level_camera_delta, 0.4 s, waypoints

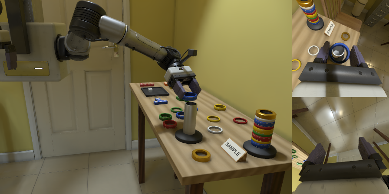R -467 120 690, 0 100 0, -100 0 -3, 94. L 154 222 752, 37 58 -73, -89 0 -46, 57. Base. Camera 394, 0 31 95, 100 -1 0

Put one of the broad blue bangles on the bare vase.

R500500500 L504503489500501500493 B500500500
